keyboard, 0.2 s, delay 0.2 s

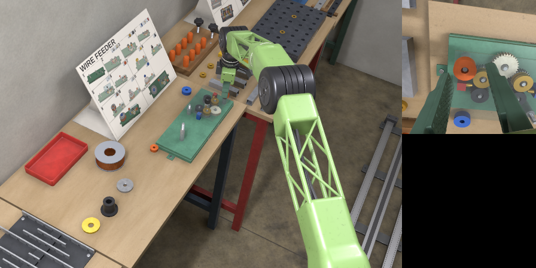R 207 1271 1431, 0 100 0, -11 0 -99, 41. Base. Camera 1352, 7 72 69, 100 -9 0

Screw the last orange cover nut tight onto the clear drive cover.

> a16 r5 s15 q16
